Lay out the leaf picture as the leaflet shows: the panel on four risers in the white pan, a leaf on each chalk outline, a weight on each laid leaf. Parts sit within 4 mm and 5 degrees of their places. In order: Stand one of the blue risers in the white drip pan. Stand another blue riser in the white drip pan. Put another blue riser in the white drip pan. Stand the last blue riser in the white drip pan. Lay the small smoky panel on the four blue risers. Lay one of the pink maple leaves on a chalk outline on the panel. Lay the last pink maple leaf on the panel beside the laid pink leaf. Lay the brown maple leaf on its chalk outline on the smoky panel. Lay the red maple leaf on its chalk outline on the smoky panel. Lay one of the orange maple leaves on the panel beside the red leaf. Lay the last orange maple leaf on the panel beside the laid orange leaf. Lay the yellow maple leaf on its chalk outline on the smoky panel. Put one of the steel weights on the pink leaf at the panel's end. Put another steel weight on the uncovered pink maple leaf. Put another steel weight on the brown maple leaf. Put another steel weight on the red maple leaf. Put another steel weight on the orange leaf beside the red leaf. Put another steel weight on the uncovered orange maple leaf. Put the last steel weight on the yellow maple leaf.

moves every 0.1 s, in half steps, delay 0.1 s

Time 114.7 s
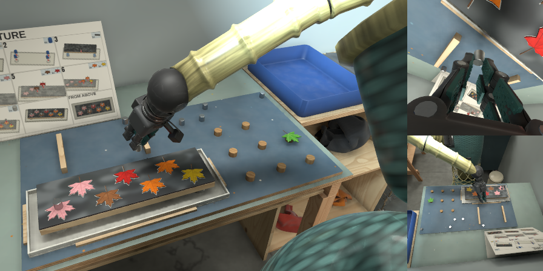C538 R455634417461583540430501429017e581528413

R437486428e428488480
R437488428e428490478
R437488428e428490474
R437488428
R442496435
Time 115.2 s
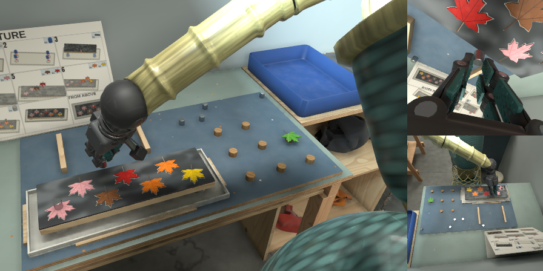C538 R437631397460583539430500429017e561524406

R452508446
R469518468
R490522487
R500514498
R502504500
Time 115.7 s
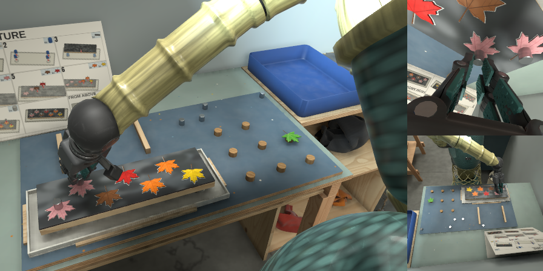C538 R430635390460583539430499429017e550525403

hold
hold
R498502502
R498506502
R498508502
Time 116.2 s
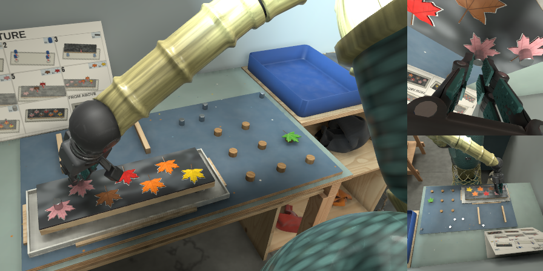C538 R430635390460583539430499429017e550525403

R500506500500500500511
hold
hold
R500500500
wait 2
R500486500
